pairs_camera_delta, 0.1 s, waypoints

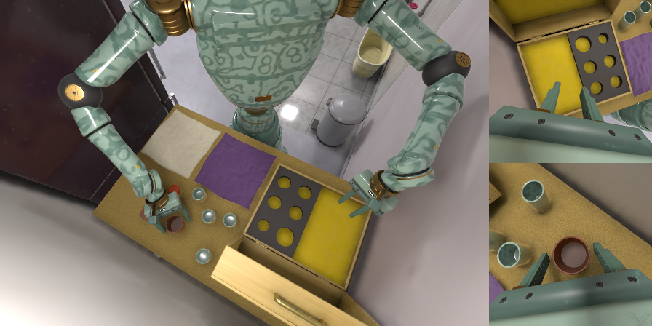R -247 218 820, 24 75 61, -90 40 -14, 84. L 306 129 674, -32 56 77, -54 -77 34, 38. Base. Camera 880, -2 -38 -93

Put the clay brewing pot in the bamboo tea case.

R: position x=+0 y=+0 z=+0 grip=-32 | L: position x=+1 y=+1 z=+1 rotation rx=+0.0 ry=-0.4 rz=-0.3 | base forward=+0 left=+0 turn_left=+0.0
